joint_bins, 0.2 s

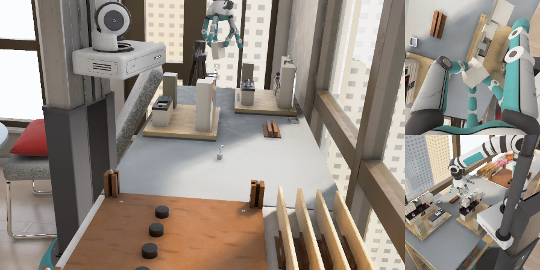R joints -38 -1 124 -18 62 -116, 395 179 278, 10 -26 -96, -95 26 -17, 39, tips 0 -28 146, 101 -33 139, 16 22 147, -17 22 146, -93 -31 143. Torso joints 762. Base. Camera 880 -1241 518, -33 87 -37, 93 37 4

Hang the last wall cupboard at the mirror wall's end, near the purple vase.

119 128 132 131 127 92 40 128 128 128 128 128 128 128 128 128 128 128 128 128 128 128 128 128 128 128
